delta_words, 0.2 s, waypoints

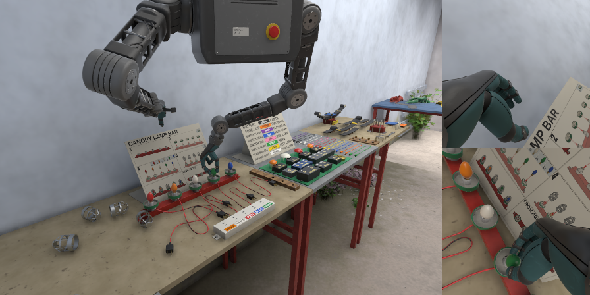R -48 502 1135, 33 94 -11, -90 34 27, 19, tips 16 30 124, 24 64 126, 5 63 125, -10 43 56. L -274 256 1162, -6 82 57, 10 57 -81, 42, tips 15 -18 124, 24 -75 125, 6 -75 126, -10 -40 66. Base. Camera 588, -1 32 95, 100 2 0

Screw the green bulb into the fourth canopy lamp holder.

R right 2 tipaway 1 cw 28 close 14t502518494i498489497m500493497r500500500 L right 1 down 1 tipaway 0 open 1t500501500i500500500m499499500r500500499 B500500500
